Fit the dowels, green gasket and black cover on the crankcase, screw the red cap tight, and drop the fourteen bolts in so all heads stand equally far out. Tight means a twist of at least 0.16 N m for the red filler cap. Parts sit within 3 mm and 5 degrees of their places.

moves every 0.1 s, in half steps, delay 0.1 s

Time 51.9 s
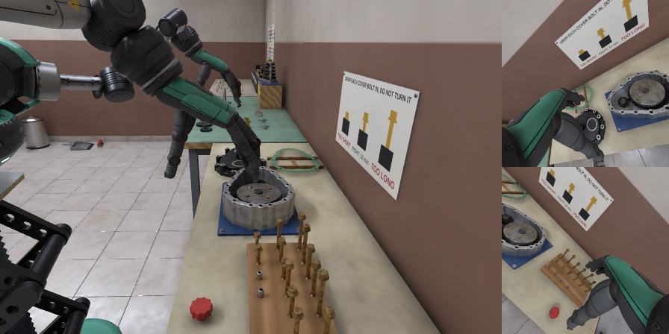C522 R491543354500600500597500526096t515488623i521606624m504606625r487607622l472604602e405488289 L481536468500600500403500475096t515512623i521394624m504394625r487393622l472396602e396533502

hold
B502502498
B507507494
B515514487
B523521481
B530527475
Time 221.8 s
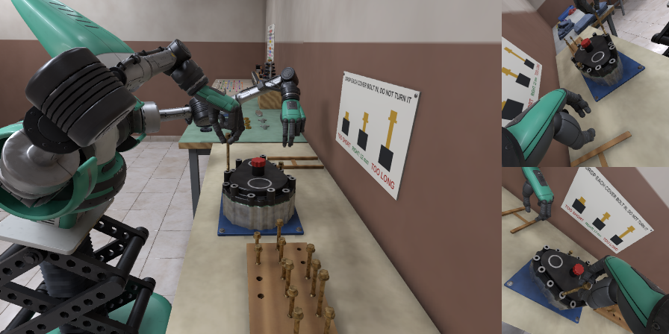C522 R490556432505600500600495505003t515538624i524556625m507556625r490541563l479540556e454517346 L536577497500600501496499600030t515476624i524431625m506431625r490460566l479461560e462558527

R500518500m499500500r500500501l500499501
R500532500
R500548500i500501500m500501500
R498560499e507512495
R498566499l501500501
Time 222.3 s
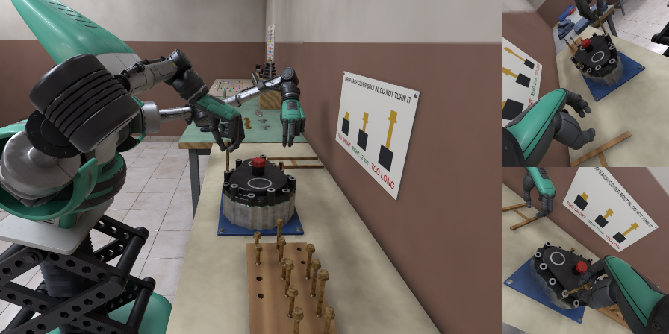C522 R490563432505600500600495505004t516537624i524556625m506556625r490541564l478539557e455519345 L536577498500600501496499600030t515476624i524431625m506431625r490460566l479461560e462558527

R500560500
R500546500
R499524502
hold
hold
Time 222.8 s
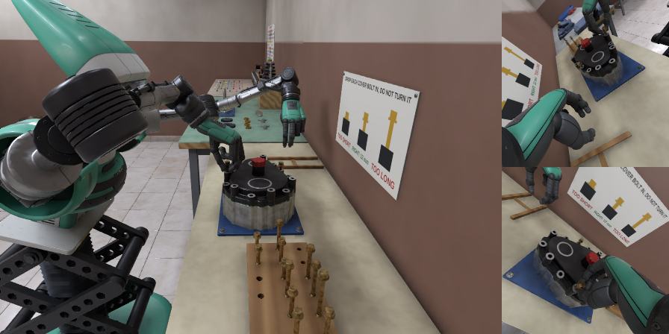C522 R490575432505600500600495504005t515537624i524558625m506556625r490541564l479539558e457522345 L536577497500600501496499600030t515476624i524431625m506431625r490460566l479461560e462558527

hold
hold
Rt500499500i500499500m500501501r500500501
Rt500496500i500502500m500505501
Rt500492500i500506500m500509500r500500502l500500501
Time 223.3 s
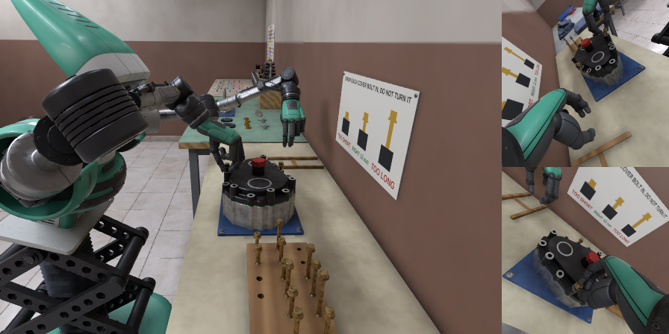C522 R490575432505600500600495504007t514536624i524559626m506557625r490541564l479539558e457522345 L536577497500600501496499600030t515476624i524431625m506431625r490460566l479461560e462558527

Rt501492500i500507500m500509500
hold
Rm500502500
hold
Rt500499500
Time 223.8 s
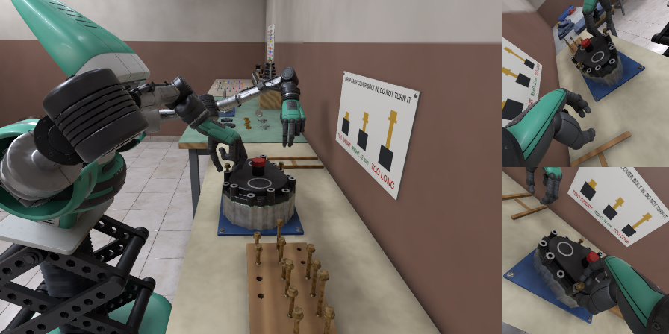C522 R490575432505600500600495504024t515527624i524566626m506566625r490541566l479539559e457522345 L536577497500600501496499600030t515476624i524431625m506431625r490460566l479461560e462558527

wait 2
R500484500
R500454500
R509442477
R527460437e467512443
R544486404e458534417
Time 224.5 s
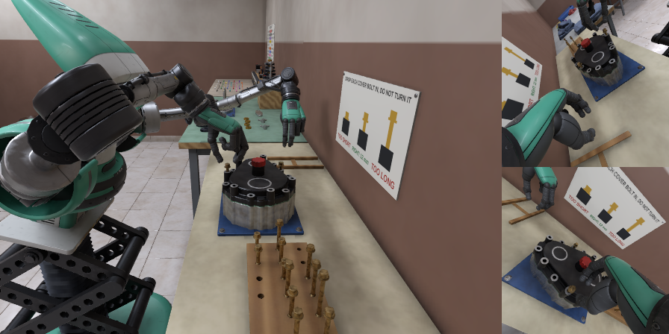C522 R492566427505600499600495504024t515527624i524566626m506566625r490541566l479539559e454522340 L536577498500600501496499600030t515476624i524431625m506431625r490460566l479461560e462558527

R552500389e453546416
R552504389e452550423
R552504389e450550432
R550504391e453550442
R550504388e452548449
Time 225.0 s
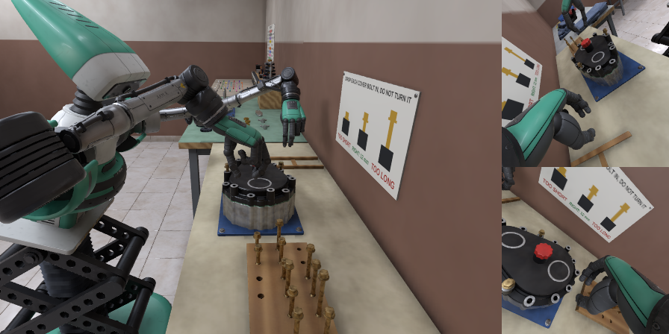C522 R506567400505600500600495505024t515527624i524566626m506566625r490541566l479539559e442534322 L536577498500600501496499600030t515476624i524431625m506431625r490460566l479461560e462558527

R553504388e455540460
R552504389500500500500
R550504391
R549504389
R552504389
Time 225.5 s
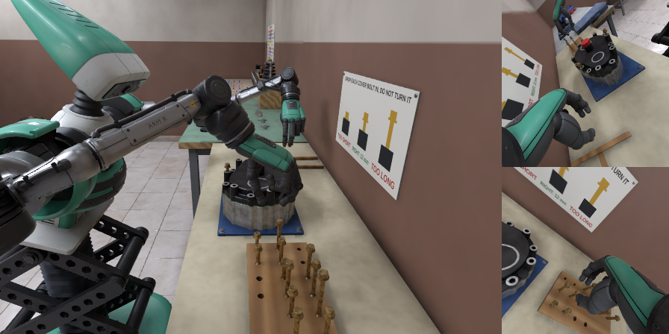C522 R519568372504600500600496505024t515527624i524566626m506566625r490541566l479539559e432544314 L536577497500600501496499600030t515476624i524431625m506431625r490460566l479461560e462558527

R552504389
R552504389e487508494
R552504389
R543518406
R529550435
